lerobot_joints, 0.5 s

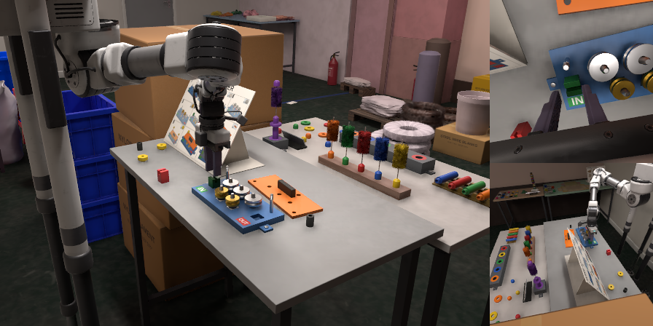R joints 74 103 -109 144 -98 68 69, 520 -35 67, 0 0 -100, 0 -100 0, 33. Torso joints 680. Base. Camera -27 -1035 550, 50 78 -38, 84 -55 0
{"j1.pos": 74.4, "j2.pos": 102.9, "j3.pos": -109.5, "j4.pos": 143.6, "j5.pos": -97.8, "j6.pos": 68.2, "j7.pos": 68.6, "grip.pos": 30, "t1.pos": 680.1, "forward.pos": 0.0, "left.pos": 0.0, "turn_left.pos": 0.0}

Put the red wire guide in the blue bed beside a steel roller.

{"j1.pos": 58.3, "j2.pos": 101.4, "j3.pos": -106.1, "j4.pos": 142.7, "j5.pos": -84.1, "j6.pos": 73.6, "j7.pos": 78.4, "grip.pos": 37, "t1.pos": 680.1, "forward.pos": 0.0, "left.pos": 0.0, "turn_left.pos": 0.0}
